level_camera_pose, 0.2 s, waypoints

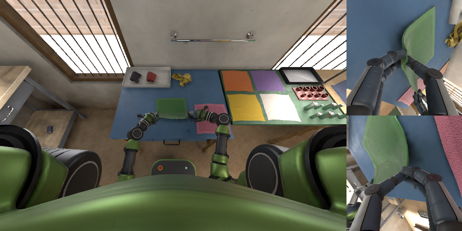R 116 740 364, -54 79 29, 70 62 -37, 0, tips 0 -5 143, 12 3 144, -12 7 146. L -116 739 363, 29 79 55, 37 -62 69, 0, tips 0 7 146, 12 -4 146, -12 -6 147. Base. Head 0 63. Camera 1575, 0 89 45, 100 0 0
R529685341446579529570562463000t500500500i500500500m500500500 L471685341529579555537438569000t500500500i500500500m500500500 B500500500 E500500

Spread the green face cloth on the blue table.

R529688337447580529570560463000t500506497i500496498m500492497 L471688337528579554537439570000t500485492i500509495m500512495 E501500
